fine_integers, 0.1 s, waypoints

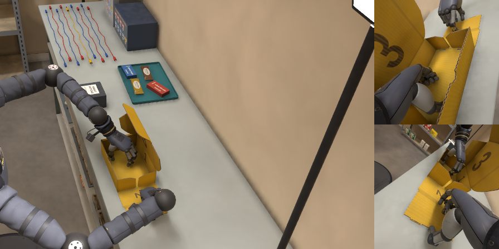R 581 -266 7, 0 8 -100, -1 100 8, 39, tips 15 9 113, 15 82 113, 6 44 75, -10 40 66, -21 39 60. L 559 -3 17, 1 0 -100, -76 65 -1, 57, tips 15 -10 124, 21 -82 126, 4 -82 125, -12 -83 122, -28 -85 109. Base. Camera 216 -1194 1260, 36 68 -64, 92 -39 10
58121,-26644,690,-115,31347,1260,3918,1506,862,11287,1544,8180,11301,622,4379,7453,-969,4026,6611,-2130,3887,5960,55915,-272,1734,-13169,28430,-86,5671,1454,-1036,12431,2102,-8176,12562,407,-8238,12543,-1247,-8293,12190,-2751,-8487,10939,0,0,0

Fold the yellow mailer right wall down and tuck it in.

58370,-26204,621,-164,31401,1408,3618,1563,1142,11239,1541,8183,11296,623,4380,7463,-970,4027,6623,-2111,3862,5987,55988,-137,97,-13097,28542,-37,4219,1949,-1857,12437,2135,-8267,12503,398,-8233,12531,-1247,-8286,12188,-2762,-8487,10938,1,0,-2
